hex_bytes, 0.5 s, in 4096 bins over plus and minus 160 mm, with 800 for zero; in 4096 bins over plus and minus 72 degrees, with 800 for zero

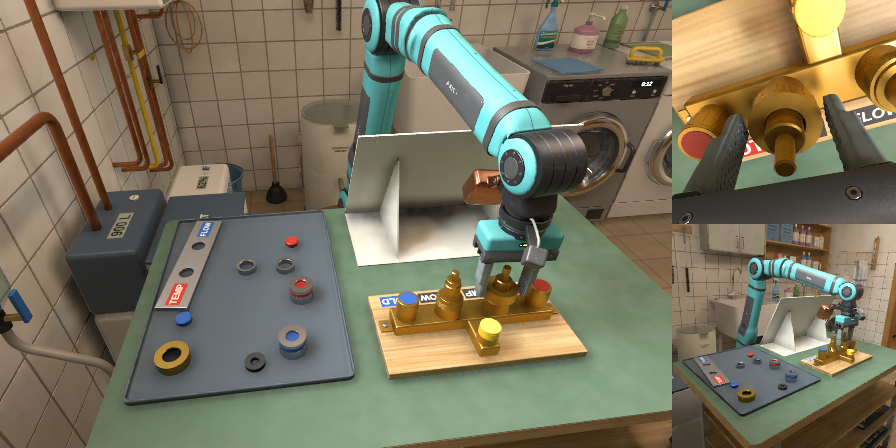R 267 476 492, 0 100 0, -100 0 -5, 59. Base. Camera 1392, 0 58 82, 100 0 0

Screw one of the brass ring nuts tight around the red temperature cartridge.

7F78038027FF802B2D9D3800800800
